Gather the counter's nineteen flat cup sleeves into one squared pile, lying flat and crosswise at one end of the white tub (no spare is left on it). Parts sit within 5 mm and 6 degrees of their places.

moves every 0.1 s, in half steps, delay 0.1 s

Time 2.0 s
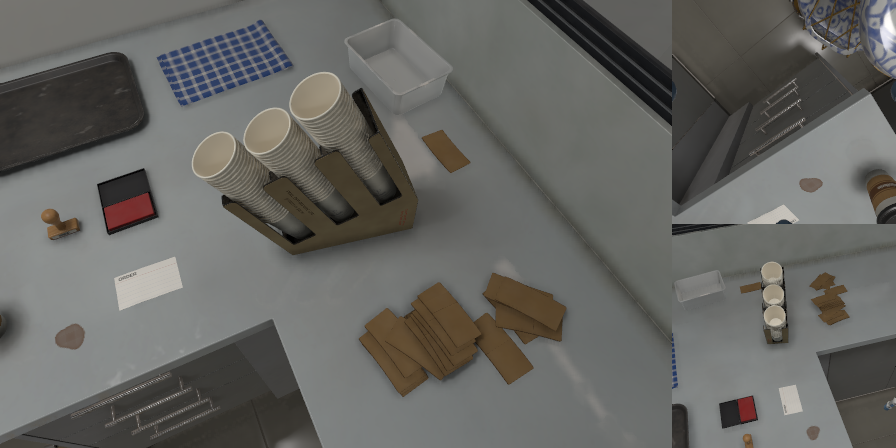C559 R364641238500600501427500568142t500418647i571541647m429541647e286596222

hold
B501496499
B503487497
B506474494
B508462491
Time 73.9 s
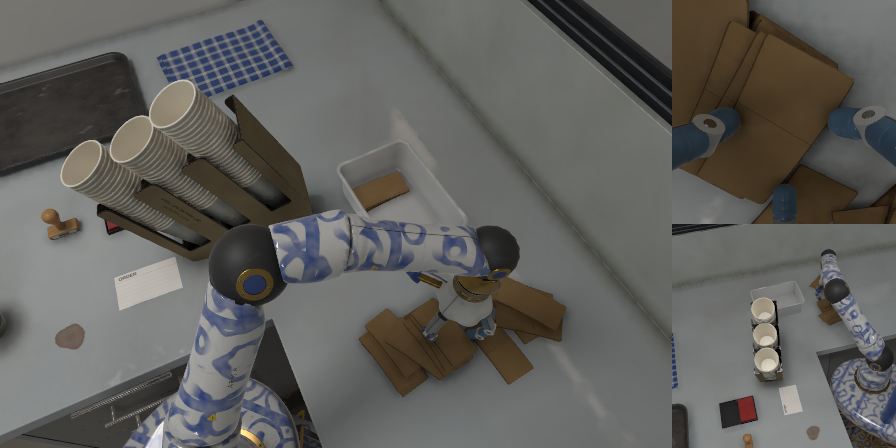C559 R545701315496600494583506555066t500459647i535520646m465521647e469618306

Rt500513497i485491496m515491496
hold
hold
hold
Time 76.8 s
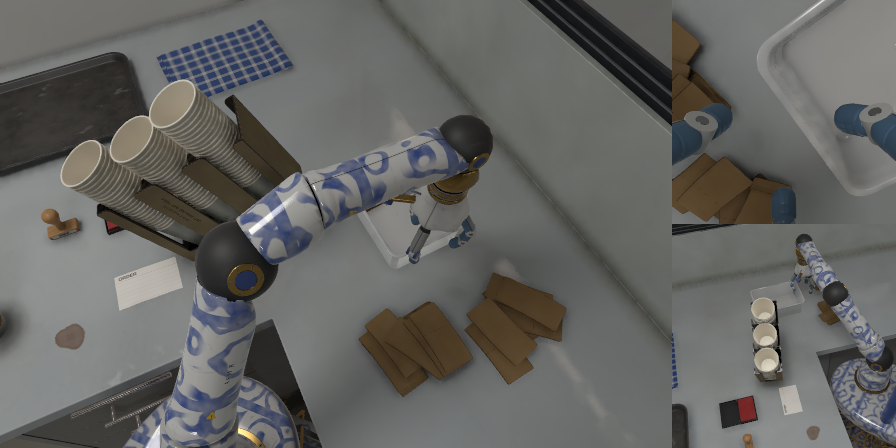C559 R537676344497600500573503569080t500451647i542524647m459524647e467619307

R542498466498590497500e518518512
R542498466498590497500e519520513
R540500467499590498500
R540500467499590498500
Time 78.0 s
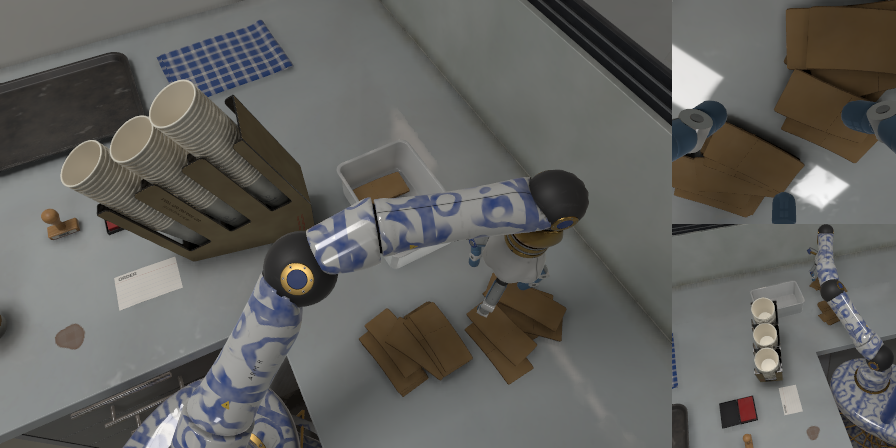C559 R563679323498600500535501406083t500450647i543525647m457525647e485632309

R540522467499590498500
R540520467498590497500e534530496
R542520466498592497500e535530495
R540518467500590497500e535528490
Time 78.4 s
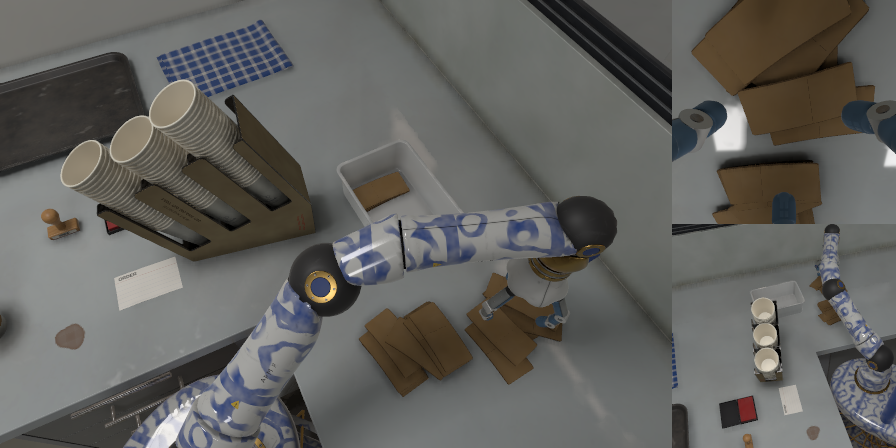C559 R571684316499600499471499404083t500450647i543525647m457525647e493638308

R539518468500584497500
R534516471500574497500
R527512479499558498500
R517508486500540500500
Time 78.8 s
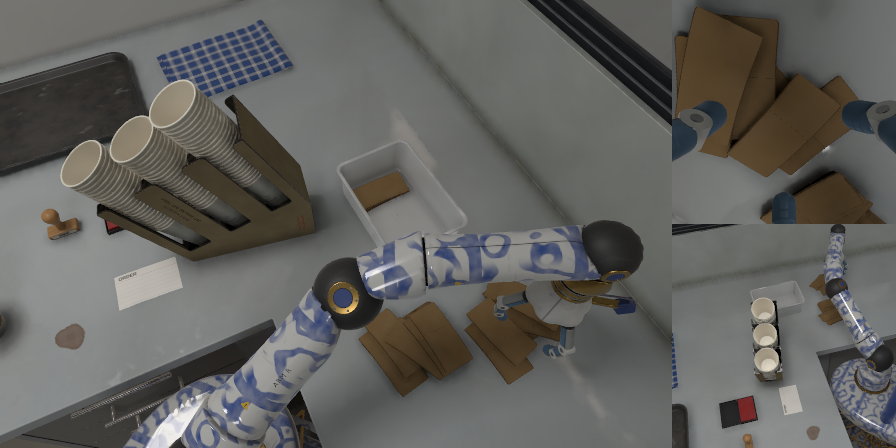C559 R578687310500600500426500433083t500450647i543525647m457525647e499642305

R509504491500520500500
hold
R500500500
hold
R496502501502500499500
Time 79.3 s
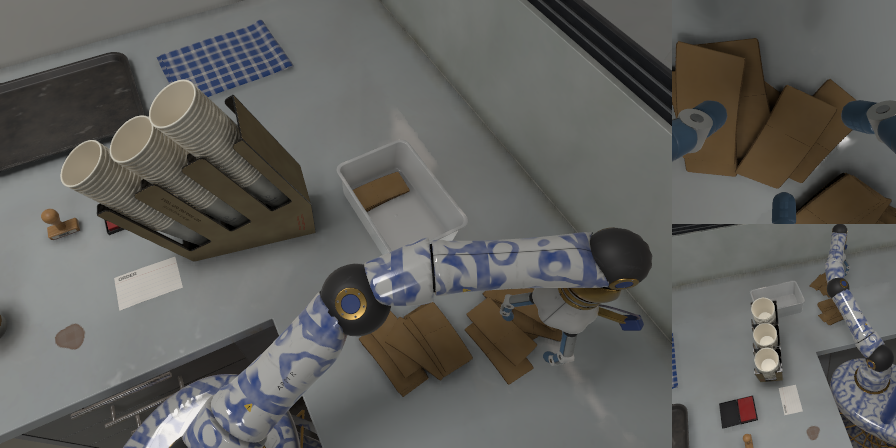C559 R579688309500600500420500440083t500450647i543525647m457525647e500643304

R480518502504500495500
R459534504507498493500
R441550507509498491500e416484561
R436558506508498490500e415490557
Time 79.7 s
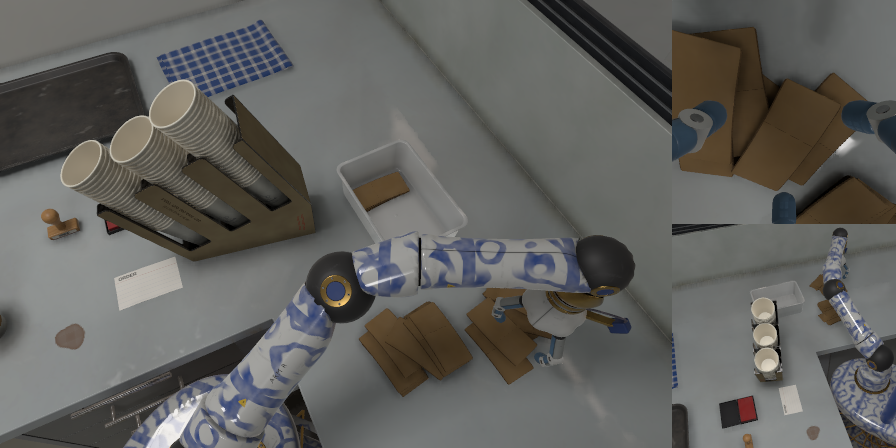C559 R574693310503600504420505440083t500450647i543525647m457525647e489640313

R455554505504500492500e440498540
R481542504502500496500e475506520
R498524501
hold
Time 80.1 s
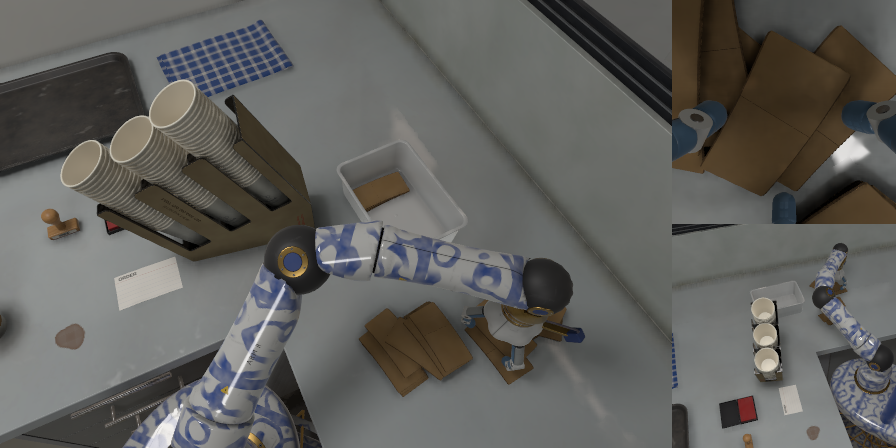C559 R567703311508599508421511440083t500450647i543525647m457525647e481640318

hold
hold
R500504500t500503500i497499500m502499500
Rt500508500i493496500m507496500
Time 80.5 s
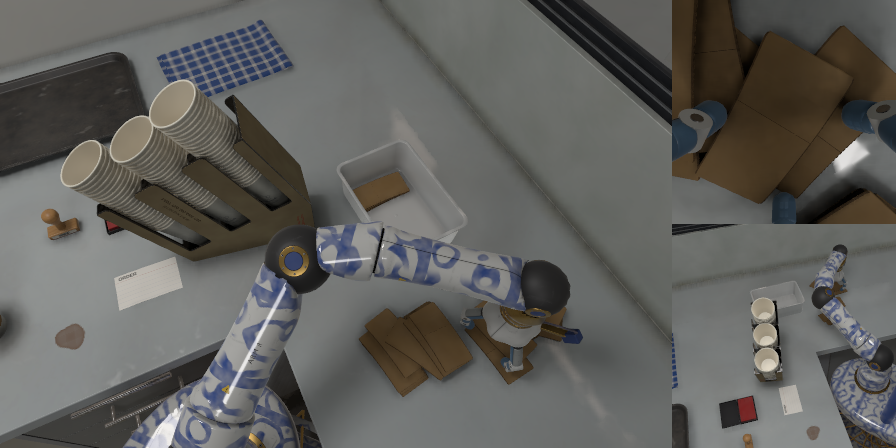C559 R567703311508599507421511440083t500451647i543525646m457525647e481640318

Rt500512500i489494500m510494500
Rt500511500m510494500
R500504503t500505500i490495500m504497500
Rt500503499i498499500
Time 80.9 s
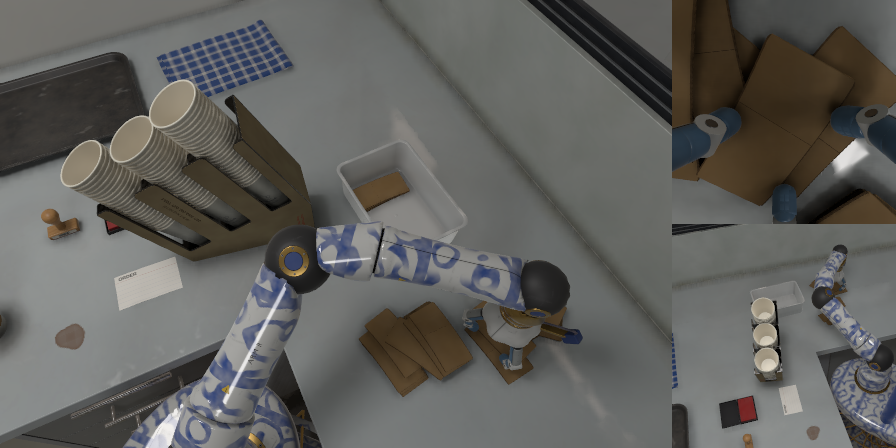C559 R567703311508599507421511440066t500460647i536521647m465521647e481640318

Rt500507498i494496499m508495498
Rt500512497i488493497m513492496
Rt500513497i486492497m515491496
Ri487492497
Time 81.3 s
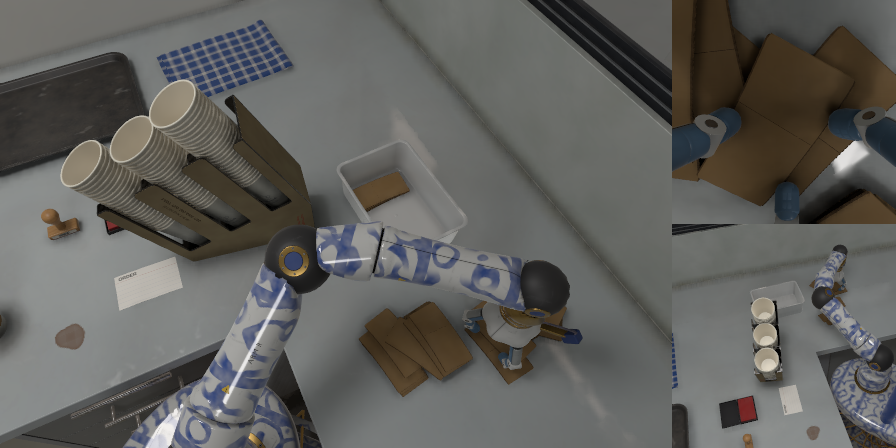C559 R567704311508599507421511440059t500460647i530521646m471522646e481640318

hold
hold
hold
R499480498
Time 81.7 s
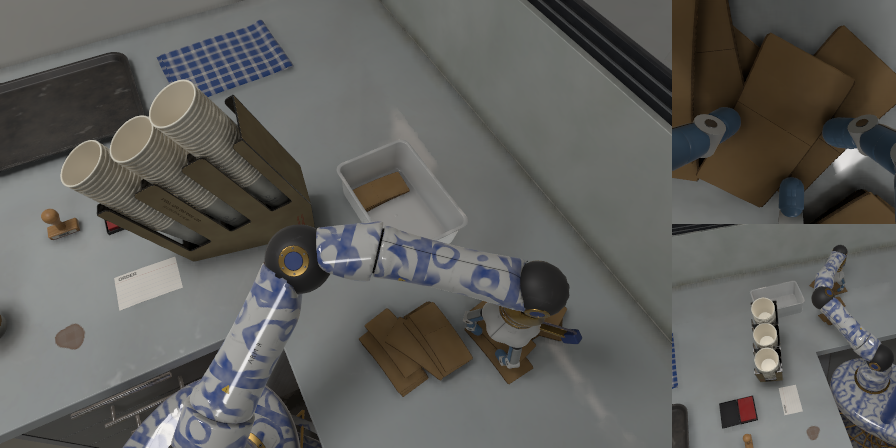C559 R567704311508599507421511440057t500460647i528521645m474521645e481640318

R496458501500494500500
R485440513499472498500
R475434530496446498500
R468436545493426497500e471468491
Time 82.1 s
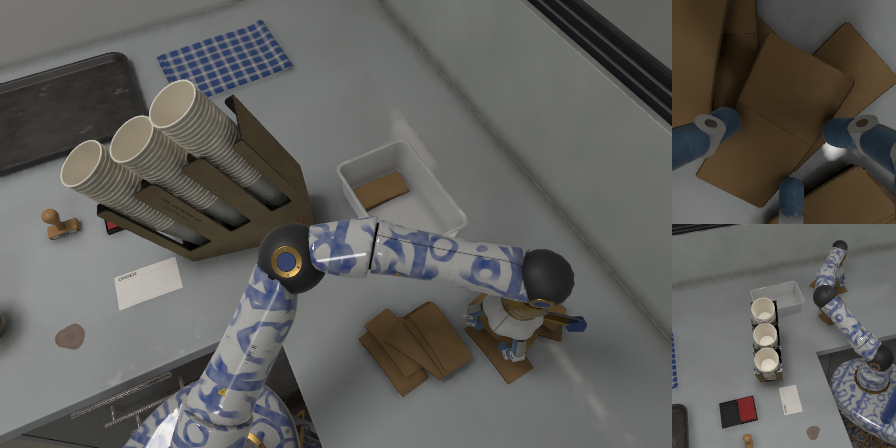C559 R564693314508599508434511425057t500460647i528521646m474521645e478634316

R467440550493416497500e471470491
R464444553495412496500e473470490
R464446553496412498500e475470486
R464456553496412498500e478474486
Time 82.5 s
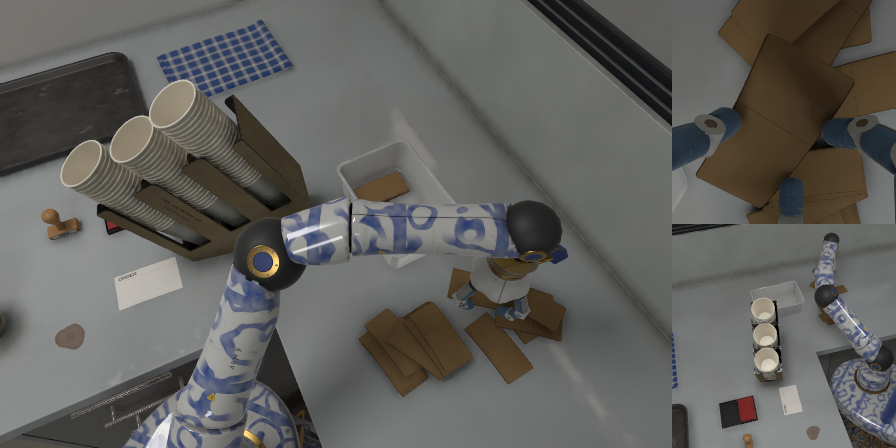C559 R556681325506600507491508401056t500460647i527521645m474521645e472628314

R464464553495410496500e480478489
R464480553495410496500e478482493
R464490553498410497500e482486495
R464498553498412497500
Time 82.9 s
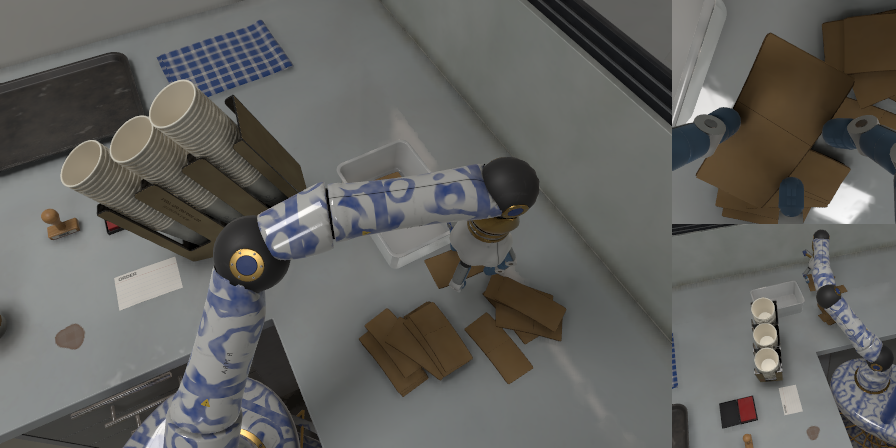C559 R549676336505600507553504415056t500460647i527521645m474521645e467624312

R464500553498412497500
R465500554498412497500
R465500554498412497500
R464500553498410497500e490498502
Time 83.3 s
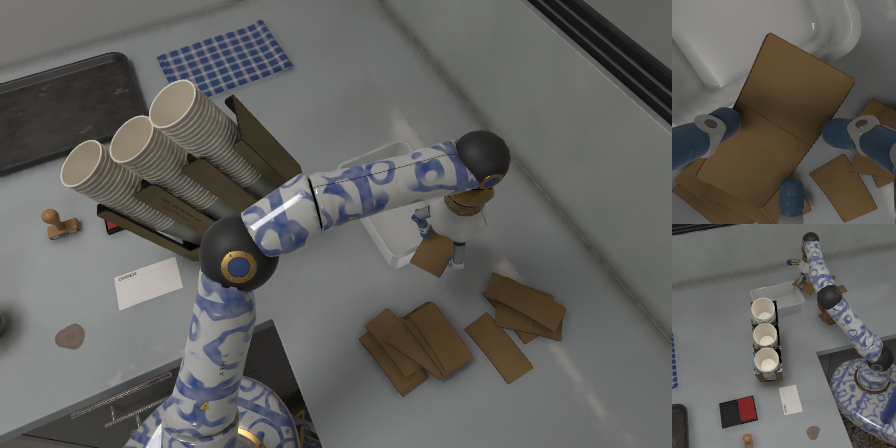C559 R541676347503600507593500464056t500460647i527521645m474521645e464622311

R464500553498410497500
R465500551498412497500
R464500553500412497500
R464500553500412497500
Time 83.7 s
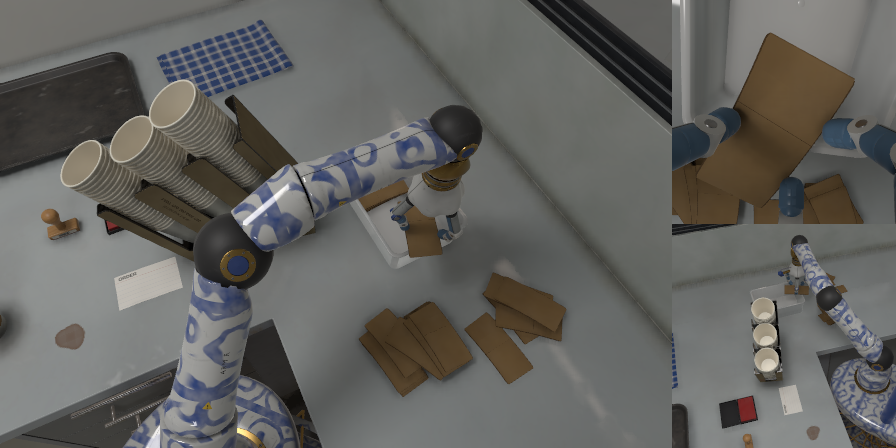C559 R533676358501600507596497528056t500460647i527521645m474521645e463622312

R464500553500410497500
R464502553500412497500e501512512
R464500553500412497500
R465502554499412496500
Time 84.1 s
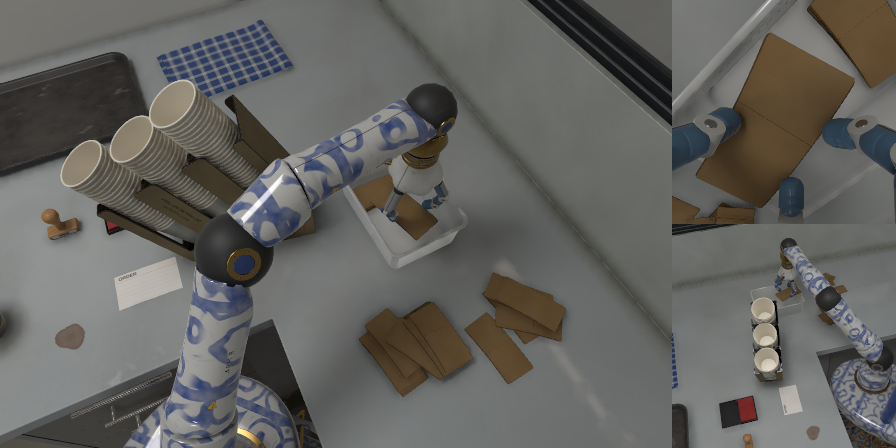C559 R525676369499600507560495580056t500460647i527521645m474521645e463624314

R465500551500410497500
R464500553502410496500
R464500553502412496500
R466500549502418496500
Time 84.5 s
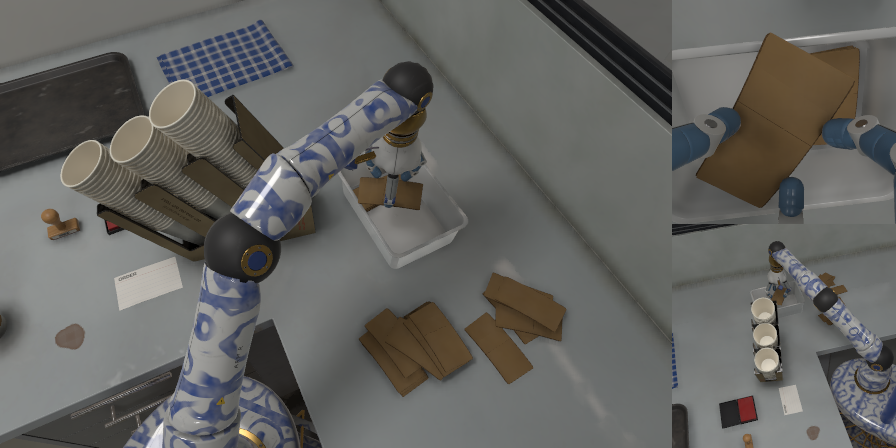C559 R517676380499600507499493600056t500460647i527521645m474521645e465627316

R472502544502426499500
R478500535502444499500
R484500523502462499500
R491500511502480499500
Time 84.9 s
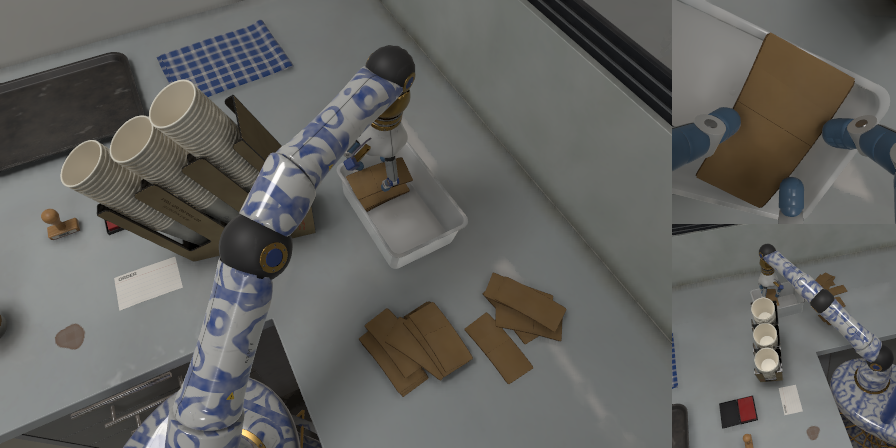C559 R513677387498600507458493590056t500460647i527521645m474521645e468632319

hold
hold
hold
R515508514509500506500
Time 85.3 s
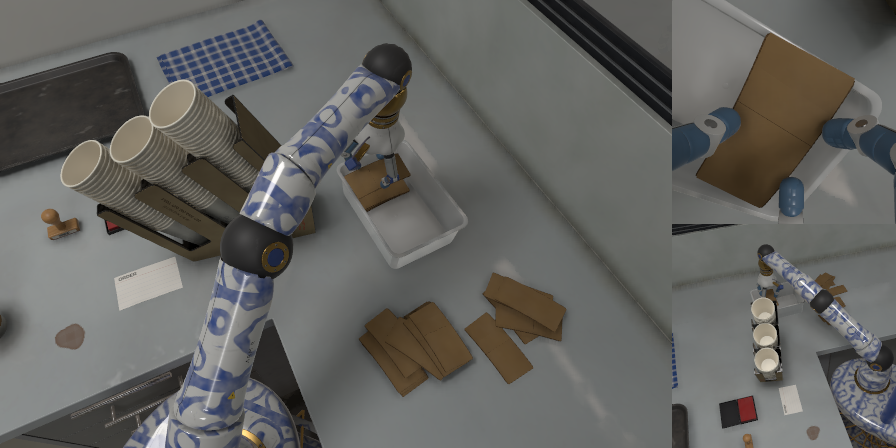C559 R512677388498600507455493589056t500460647i527521645m474521645e468632319

R530524528516500508500
R530556533514500510500
R513580530507500507500
R502582523e494524519
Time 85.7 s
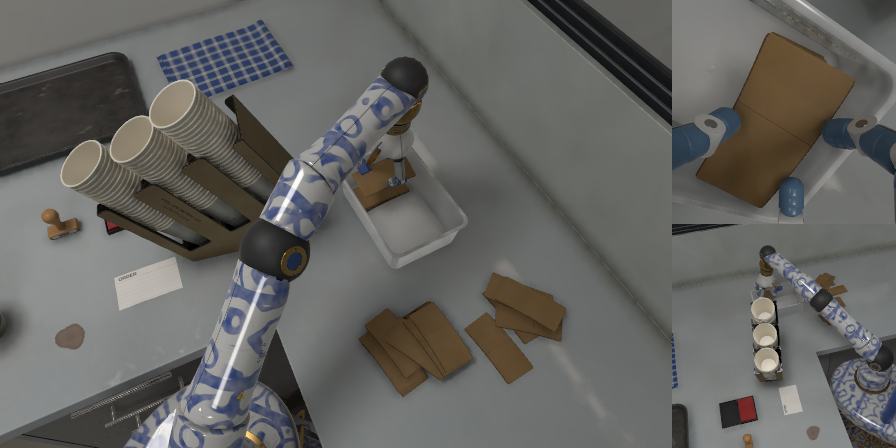C559 R516687394491599515456483588056t500460647i527521645m474521645e474638320

R498570514501500502500
R497550507
R498530504
R498514501
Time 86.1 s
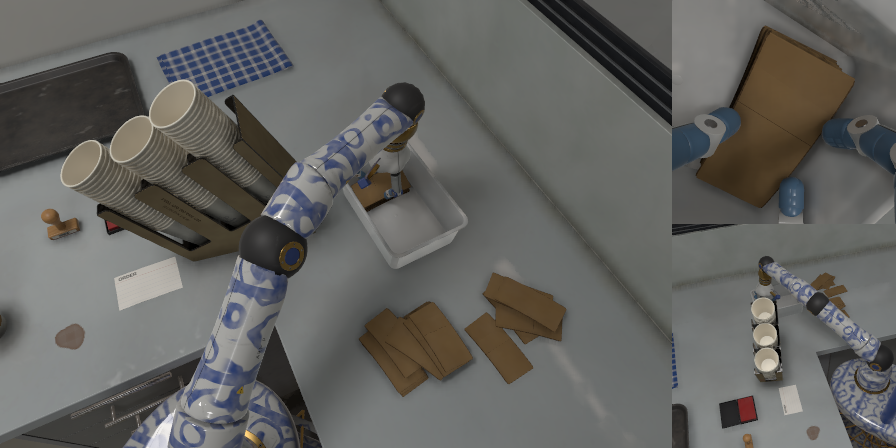C559 R516698396491598515456482588056t500460647i527521645m474521645e472640323

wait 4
Ri494493498m506493498
Rt500509498i498495499m502495499
Rt500501499i505499500m494500500
Rt500496500i510502501m488503501
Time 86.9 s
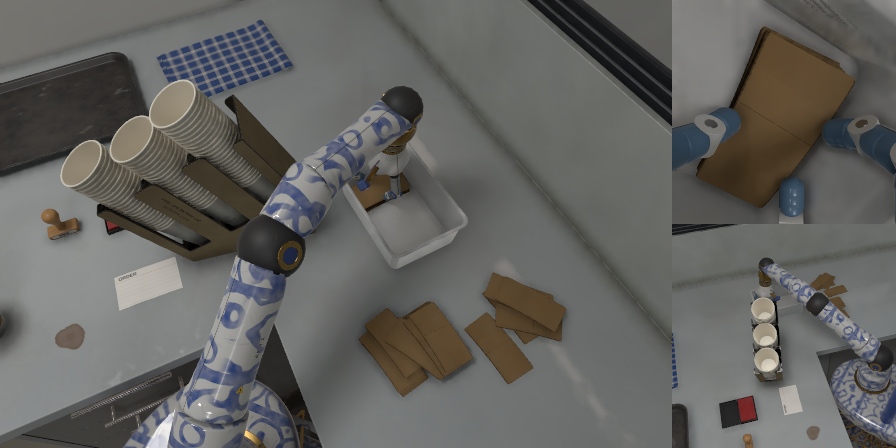C559 R516699396491598515456482588057t500460647i528521645m474522645e471640323

Rt500495499i512503501m487503501
Rt500495500i509502501m490501501
Rt500498500i504500500m494500501
hold
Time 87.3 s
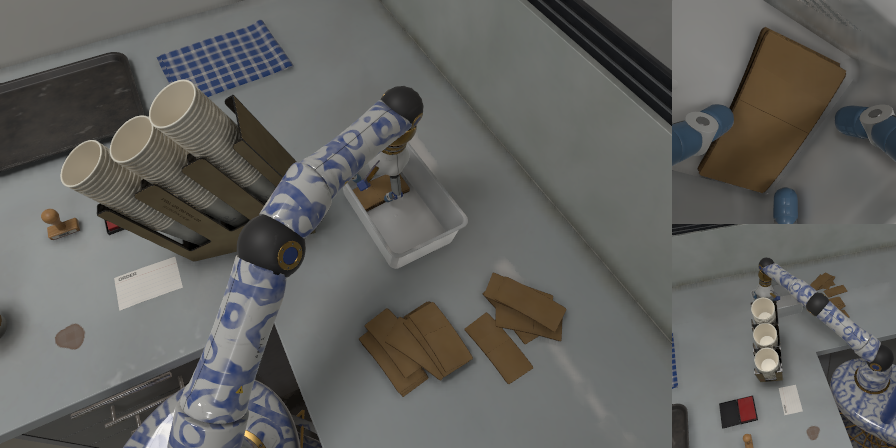C559 R516699396491598515456482588075t500455646i539523647m461523647e471640323

Rm500499500
Rm501500500
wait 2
R500478497
R503454493502500499500
R505422487505502497500
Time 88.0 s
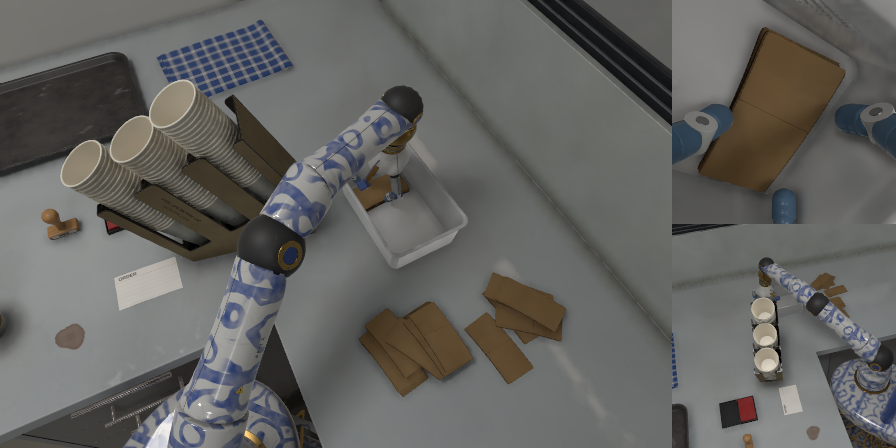C559 R516696396491598515456482588075t500455646i539523646m460523647e471638322

R510402476509506496500
R515402445506524498500
R521422412500544503500
R520456386493562507500e453426447
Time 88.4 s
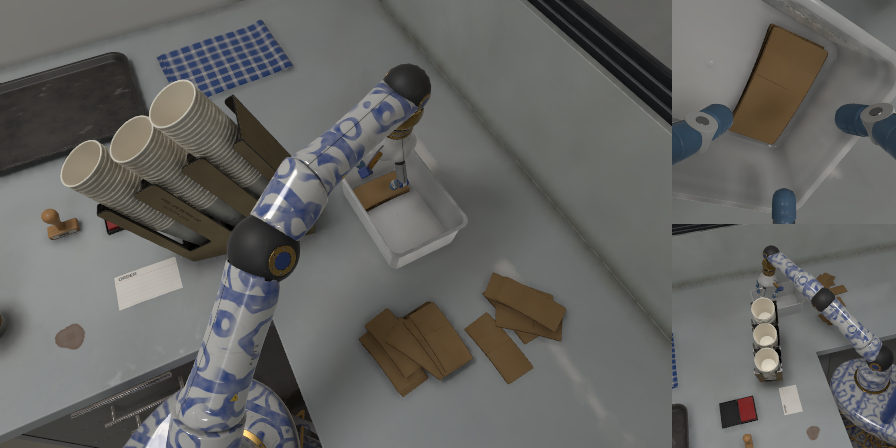C559 R519678388495598520466479592075t500455647i539523646m461523647e467625313

R521486370487574509500
R521502363482580510500
R523504362482582510500
R523504362484582509500
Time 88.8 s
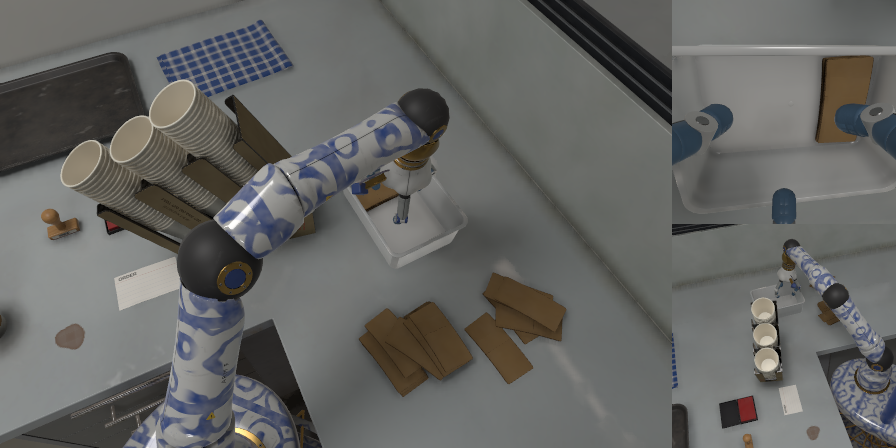C559 R523674361498599515518486597075t500455647i539523646m461523647e459613302

R523504362483582507500e476472466
R523504362483582504500e478478472
R522508367484580502500
R518526387486568500500
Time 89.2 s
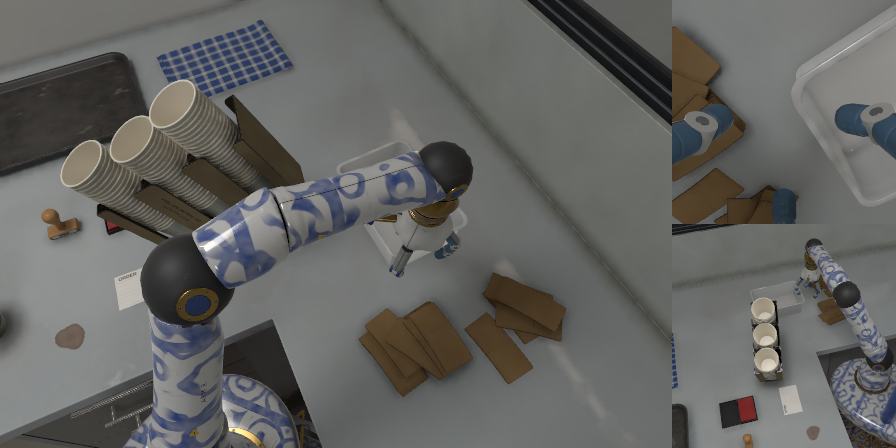C559 R528675333499600506570496571075t500455647i539523646m461523647e454607294

R513546415488552501500
R507554451493530500500
R502548479496512501500
R501528494
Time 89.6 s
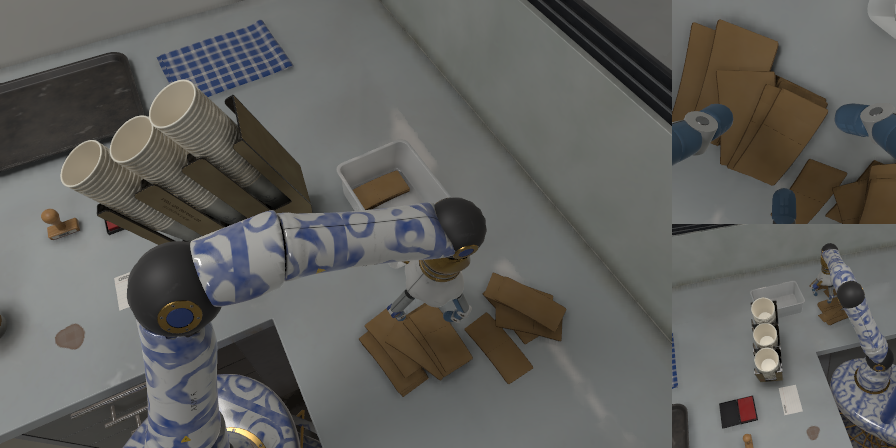C559 R530684317500600501589500546075t500455647i539523646m461523647e454607294

hold
R500500500499500498500
hold
hold
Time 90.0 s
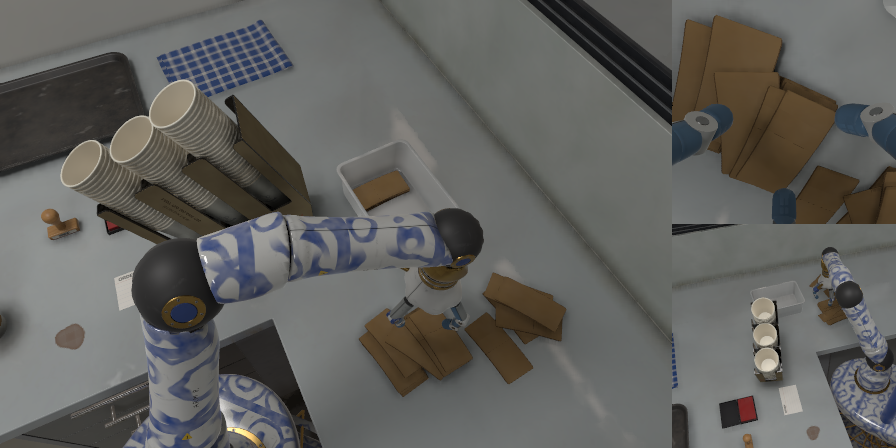C559 R531687317500600500589500546075t500455647i539523646m461523647e454607295

R521516495500500503500t500497500i503502500m498501500
R541534488496498505500t500495500i504502500m496502500
R560550485493498507500
R561554482493498507500i502501500
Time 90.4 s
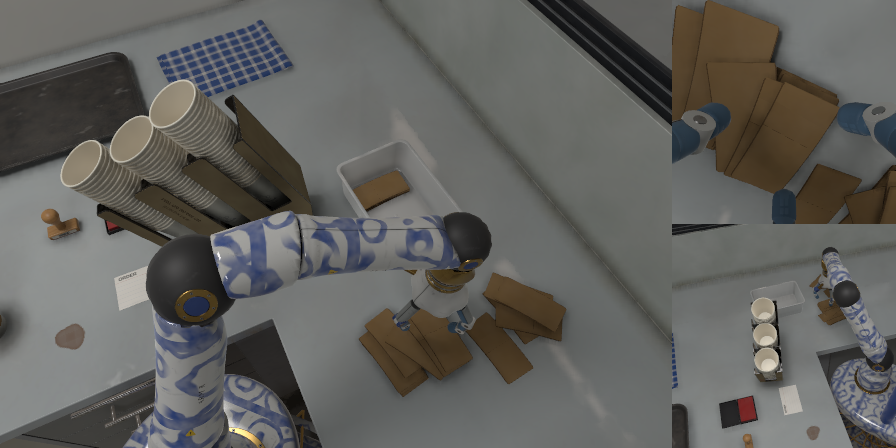C559 R536691316497600498588503546081t500451647i542524646m458524647e462612301

R541550486e549538532
R517540493498500501500
R502522499500500500500
hold
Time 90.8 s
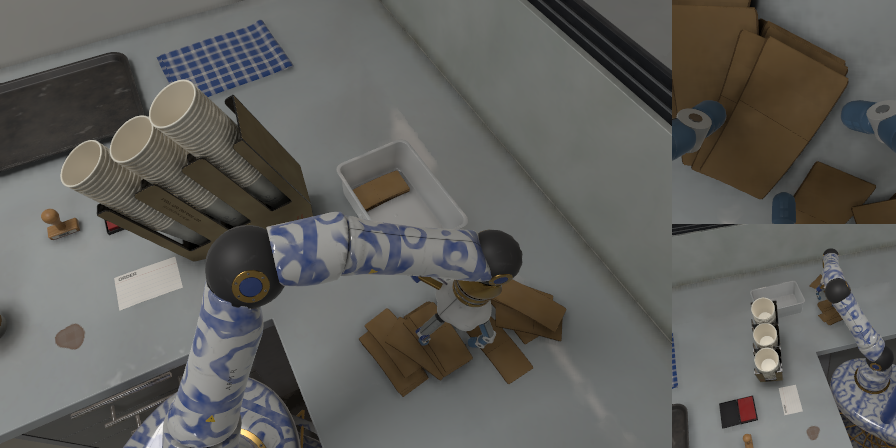C559 R543701313494600495588508547084t500450647i543525646m457525647e469618305

hold
hold
R500502500t500503500i497499500m502499500
Rt500509500i493496500m507496500
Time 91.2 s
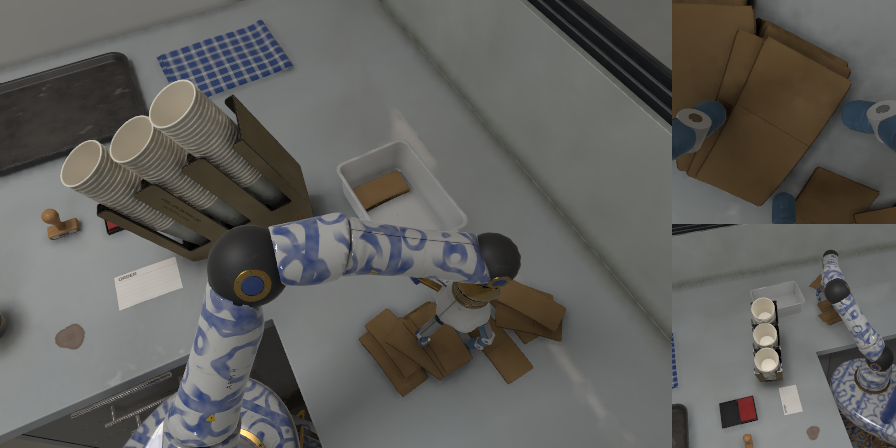C559 R543701313494600495588508547084t500450647i543525646m457525647e469618305

Rt500512500i490494500m510494500
Rt500512500i490494500m510494500
Rt500503499i495497499m505497499
Rt500508498i491494498m510494497
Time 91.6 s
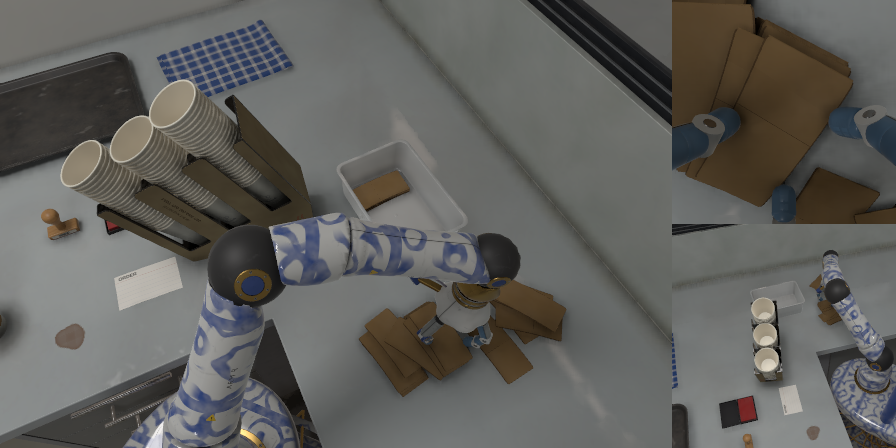C559 R543701313494600495588508547065t500460647i534521647m465521647e469618305

Rt500512497i486491496m514491496
hold
Ri491492497
hold
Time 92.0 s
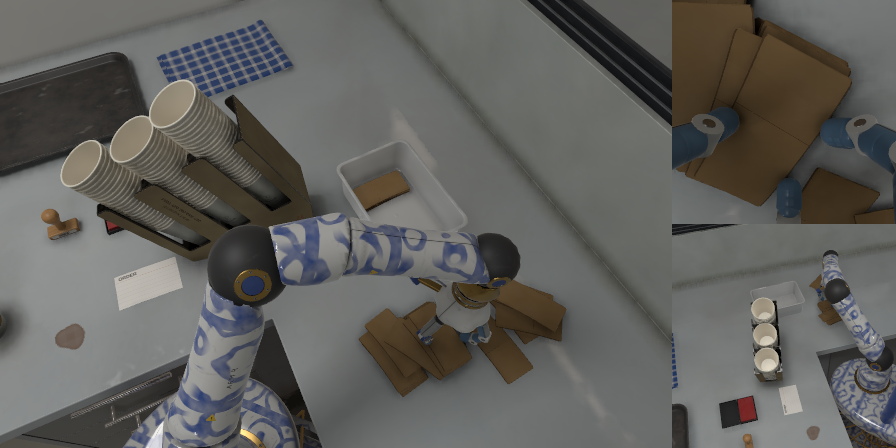C559 R543702313494600495588508547055t500459647i526520645m474520645e469618305

hold
R500478500
R501454502
R502434503
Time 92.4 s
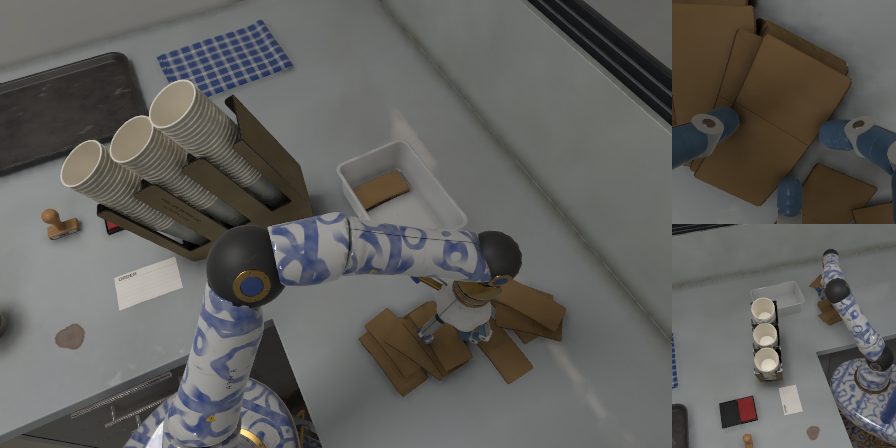C559 R543697313494600495588508547055t500459647i526520645m474520645e469617304

R505426507500498500500
R499418520502490499500
R490420539503480500500
R473442573506458501500e488496501
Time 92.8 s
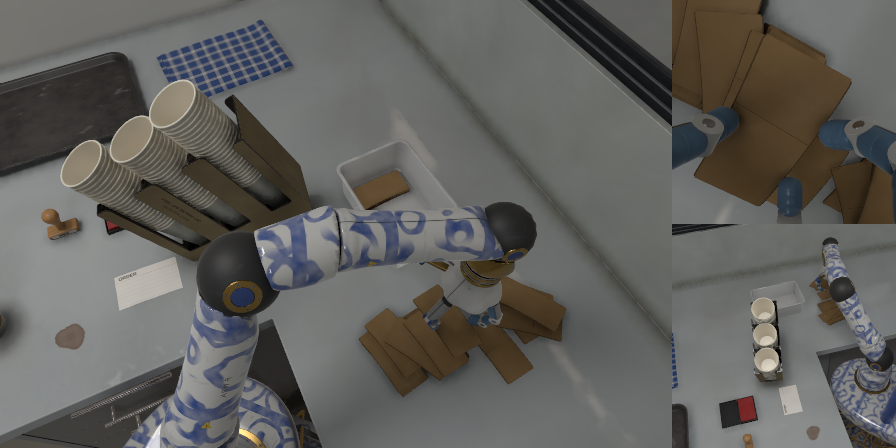C559 R543681318495600496585506553056t500458647i526520645m474520645e467614300

R458468603507438503500e484504512
R445488624508426501500e481506518
R443496628510422500500e485510520
R443500631510422500500
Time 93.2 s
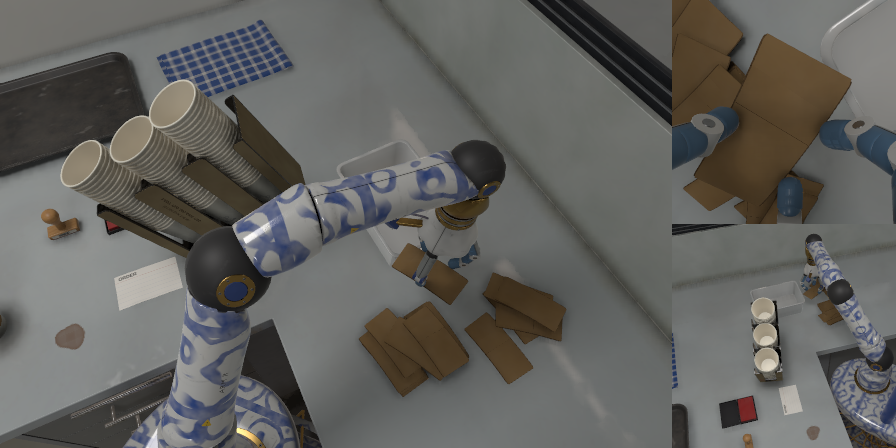C559 R533677341496600499549503587056t500458647i526520645m474520645e464615304

R443500631510422500500
R443500631510420498500
R443500628510422498500
R447502623510426498500
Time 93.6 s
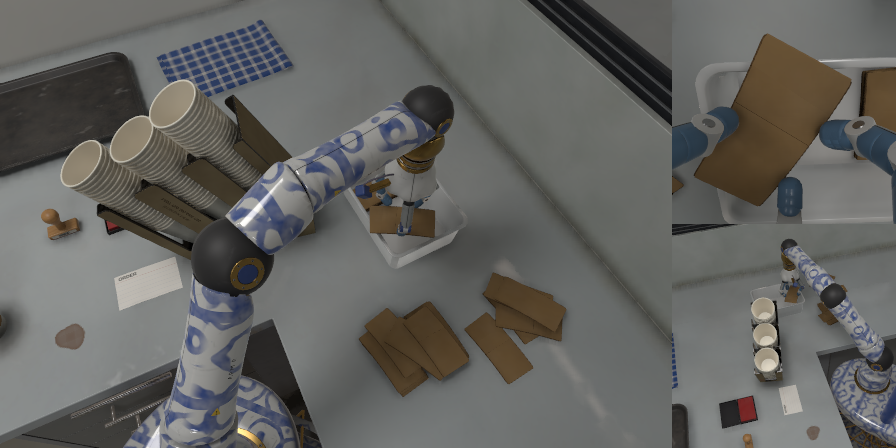C559 R521676368497600502494497600055t500458647i525520645m474520645e464621311

R453502611509434496500
R464502584508450497500
R474500557506466498500
R489500530504482499500
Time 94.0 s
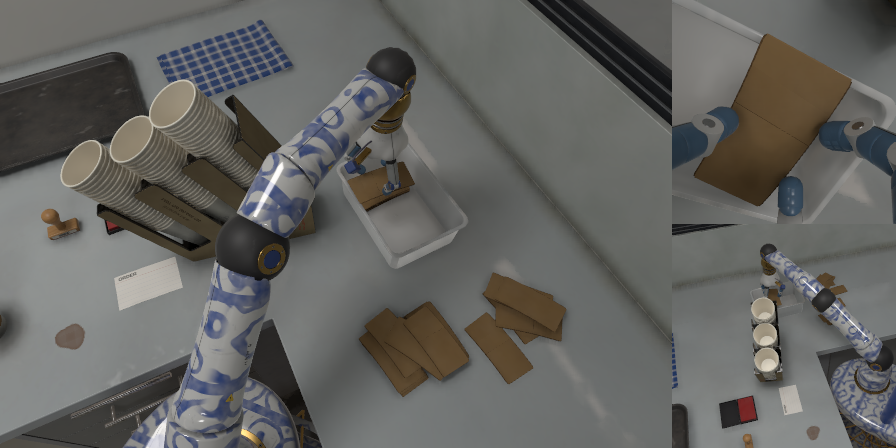C559 R512677387498600506458494590055t500458647i525520645m475520645e468631318

hold
hold
hold
hold
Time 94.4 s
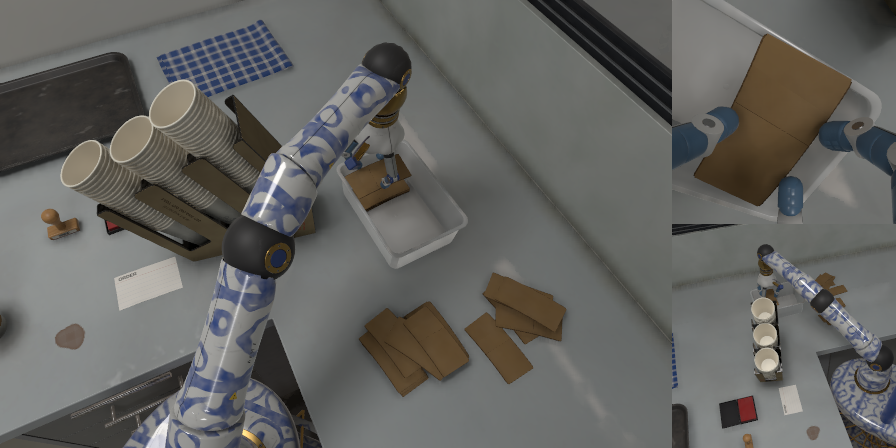C559 R512677388498600507455493589055t500458647i525520645m475520645e468632319

R515510514511500505500
R528524526520500511500
R526554530517500510500
R511576526512500506500
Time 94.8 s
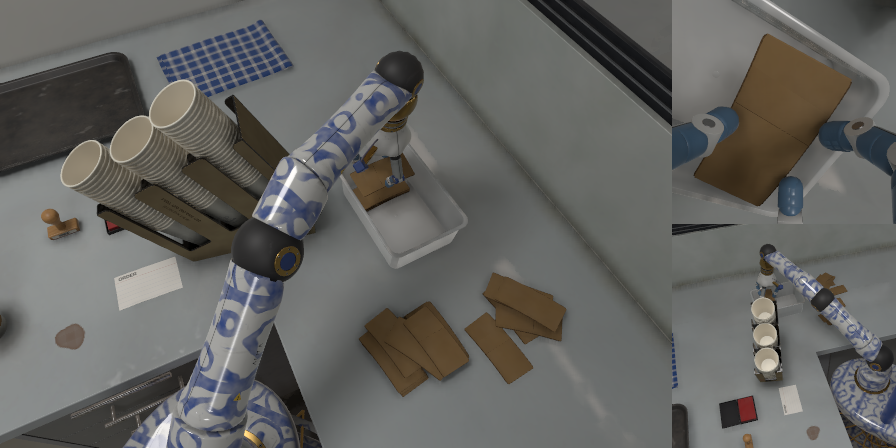C559 R516682392492598515456483588055t500458647i525520645m475520645e472634319

R501580522e488512514
R498566514e484512516
R497546510
R496530505
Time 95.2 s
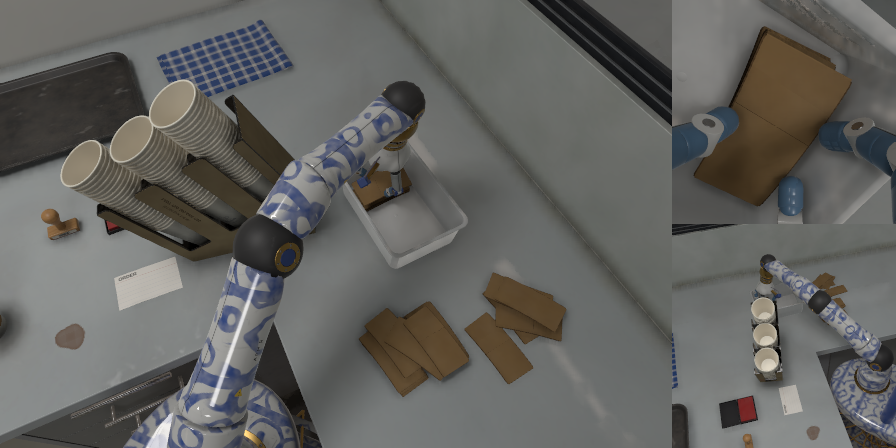C559 R516696396491598518456480588054t500458647i524520645m475520645e470636321

R498514501
hold
hold
hold
hold
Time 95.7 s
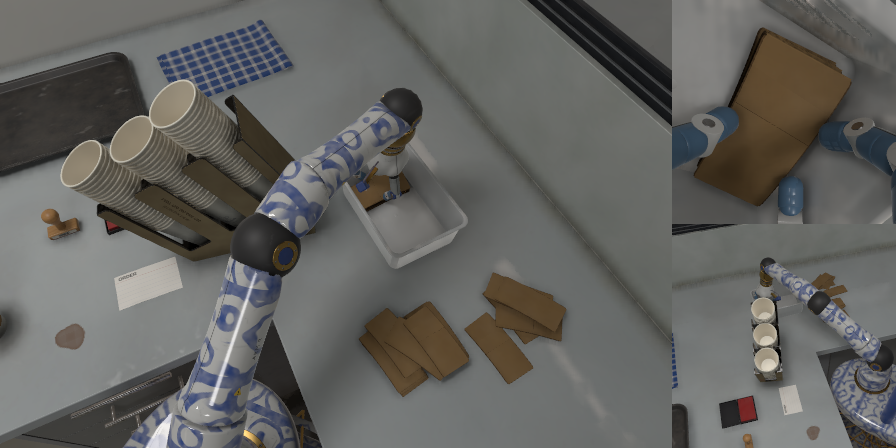C559 R515698396491598518456480588055t500459647i524520645m475520645e470636321

R500500500t500512497i497494498m503494498
Rt500506499i503498500m497498500
Rt500499499i511503501m490502501
Rt500496500i513504502m487504502
Ri513503501m487503501
Ri507500500m493501500
Ri503499500m498499500
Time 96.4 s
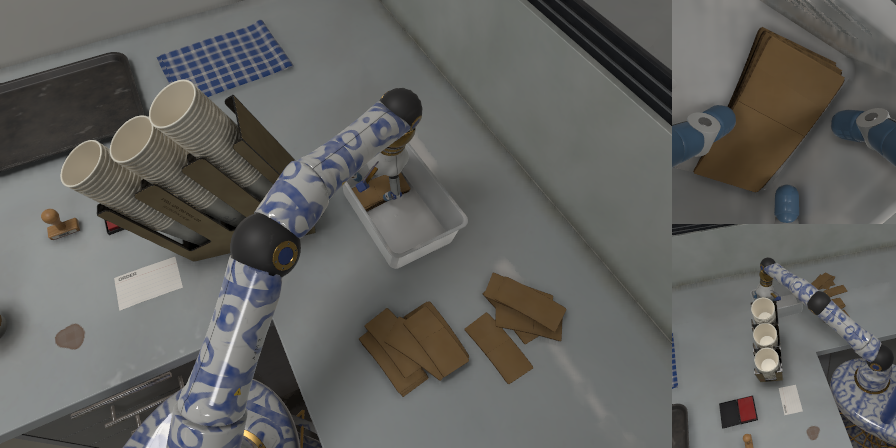C559 R515698396491598518456480588073t500455647i538523646m462523647e470637321

hold
hold
hold
R500478497
R503454493
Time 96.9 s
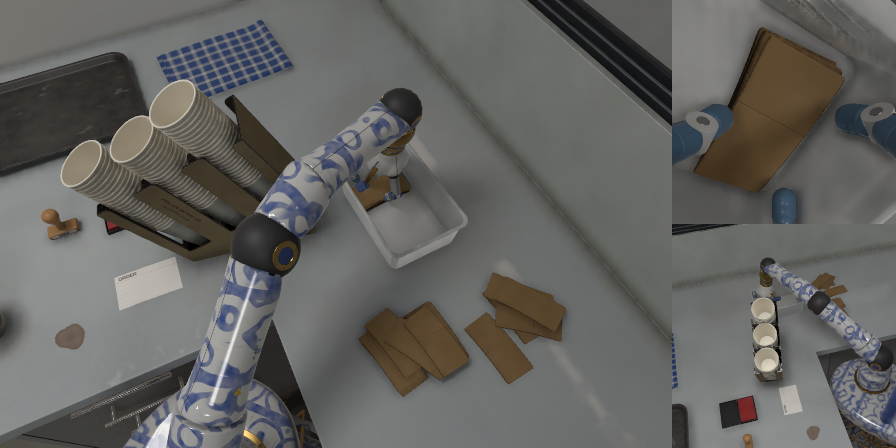C559 R515697396491598518456480588074t500455647i539523646m461522647e470636321

R507422485503502498500
R510404473503506498500
R513406439500524500500
R518428407496544505500
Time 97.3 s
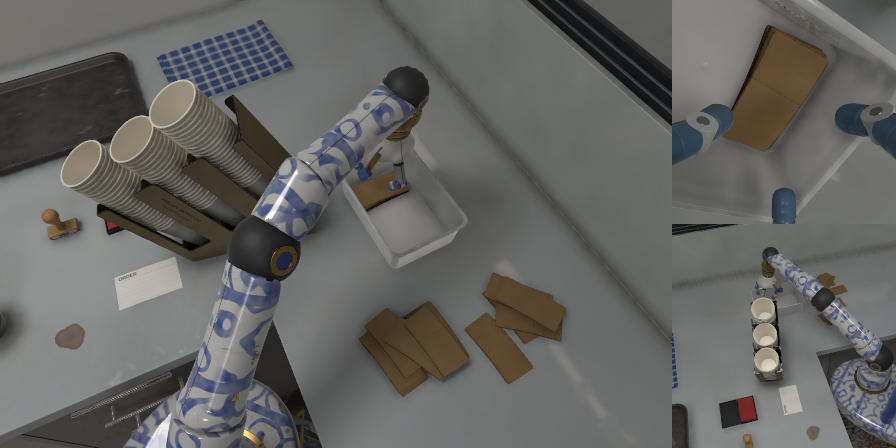C559 R518679390494598520462479590074t500455647i539523646m461522647e469628315

R516460381490560507500
R517488368487570509500
R515502362484574509500e456446448
R516504359483576507500
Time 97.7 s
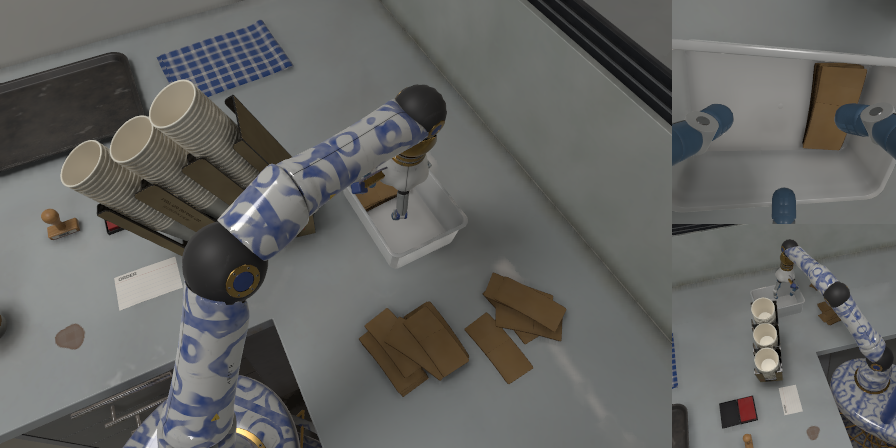C559 R521674363496599516509485598074t500455647i539523646m461522647e460613302

R515504362483576507500
R517504361482576505500
R518504362482576503500
R518508365484574502500e480476461
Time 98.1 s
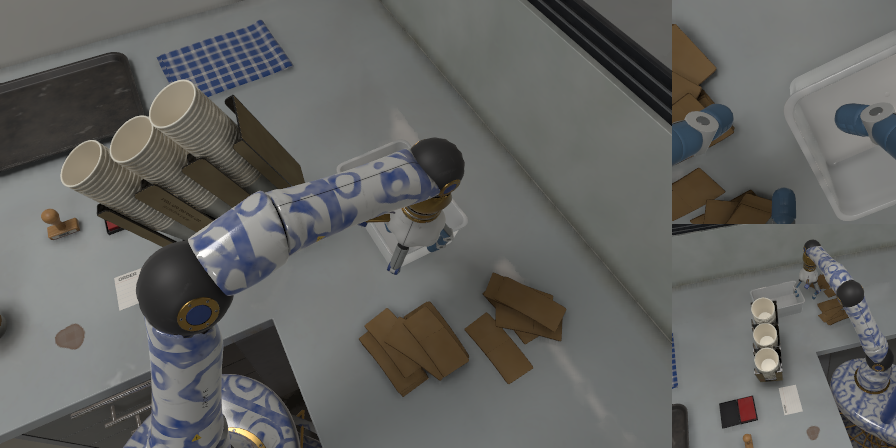C559 R525675335499600507559495580074t500455647i539523646m461522647e455606291

R514528385487564499500e484486474
R511548411490550500500
R506554447493530500500
R503546476494512499500
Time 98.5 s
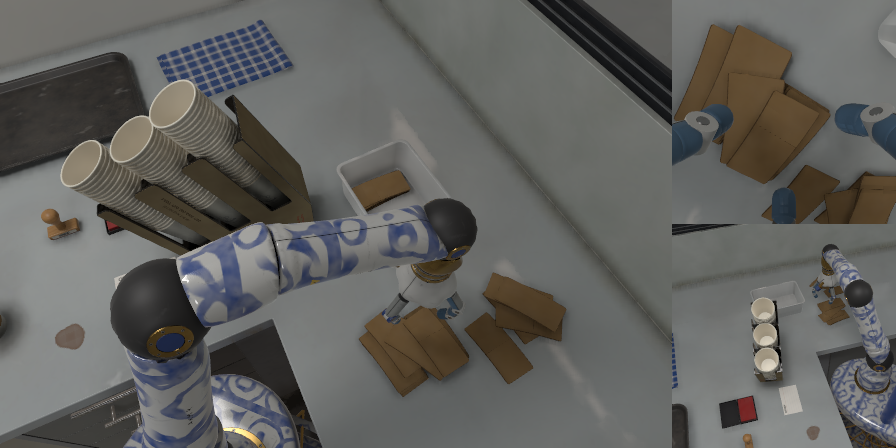C559 R527683315499600501584500554074t500455647i539523646m461522647e453604287

R501528494
hold
hold
hold
R519516496500500503500t500497500i502501500m497502500
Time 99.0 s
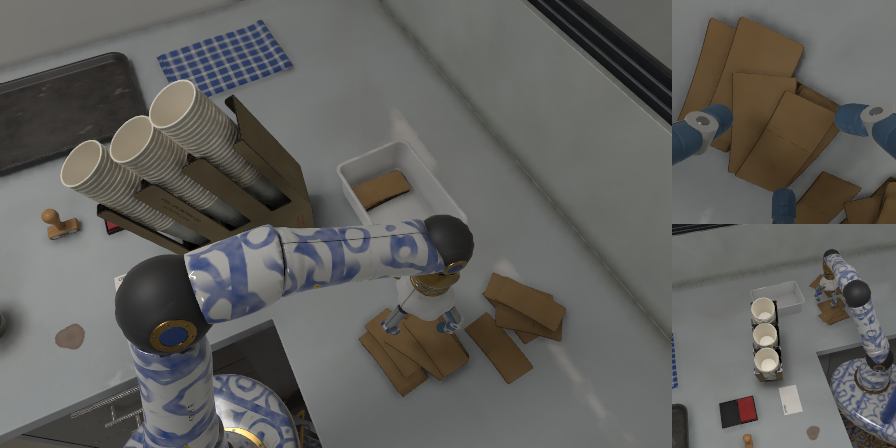C559 R528687315500600500585500553074t500455647i539523646m461522647e453604289

R542534490498500504500t500495500i504503500m495503500
R561552486498500504500
R563556485498498504500
R542552487500498503500
